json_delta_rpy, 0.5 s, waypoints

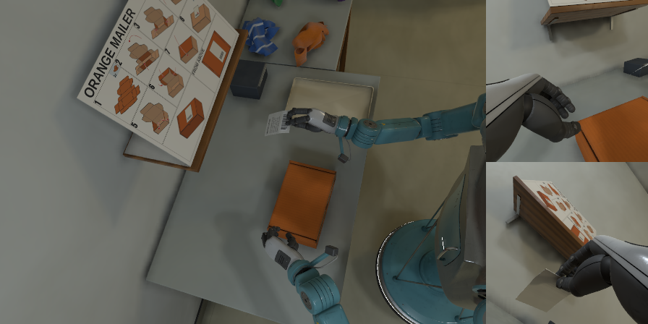R 625 -200 953, 91 -3 -41, 41 -1 91, 0, tips 15 41 124, 23 49 125, 5 54 124. L 570 139 938, 14 -59 -80, -97 7 -22, 17, tips 15 -31 124, 21 -63 125, 4 -63 125. Base. Camera 437 335 1906, 28 -35 -89, -94 -28 -18

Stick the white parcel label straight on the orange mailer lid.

{"right": {"position": {"x": -54.8, "y": 97.4, "z": -2.8}, "rotation": {"roll": 0.0, "pitch": 0.0, "yaw": -0.5}, "thumb": {"thumb_x": 6.0, "thumb_y": 18.0, "thumb_z": -7.0}, "index": {"index_x": -3.6, "index_y": -12.4, "index_z": -5.3}, "middle": {"middle_x": 0.2, "middle_y": -6.8, "middle_z": -3.7}}, "left": {"position": {"x": 0.0, "y": 0.1, "z": 0.3}, "thumb": {"thumb_x": 0.4, "thumb_y": -0.6, "thumb_z": -0.2}, "index": {"index_x": 0.0, "index_y": -0.1, "index_z": 0.0}, "middle": {"middle_x": 0.2, "middle_y": 0.3, "middle_z": -0.1}}}
